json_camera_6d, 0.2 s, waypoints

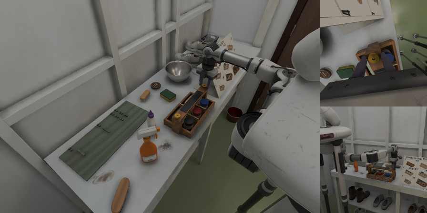R 267 -129 1059, 3 71 71, 71 48 -51, 42. Base. Camera 795, -3 -71 -70
{"arm": {"position": [0.267, -0.129, 1.059], "rotation": [0.701, -0.518, 0.490, 0.712, 0.480, -0.513], "gripper": 0.042}, "base": [0.000, 0.000, 0.000]}

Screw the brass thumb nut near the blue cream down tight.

{"arm": {"position": [0.267, -0.129, 1.059], "rotation": [0.703, -0.517, 0.488, 0.710, 0.481, -0.514], "gripper": 0.042}, "base": [0.000, 0.000, 0.000]}
